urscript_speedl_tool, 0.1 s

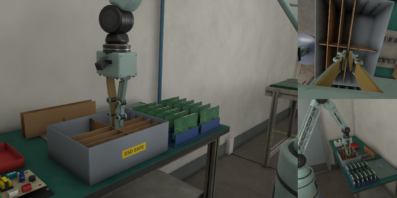R -105 298 866, -1 100 1, -72 -1 69, 12. Base. Camera 1160, 1 24 97, 100 -2 0

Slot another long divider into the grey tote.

speedl(in_tool([0.000, 0.000, -0.059, 0.00, 0.00, 0.00]), a=5)
rq_move(238)
set_base([0.000, 0.000, 0.00])
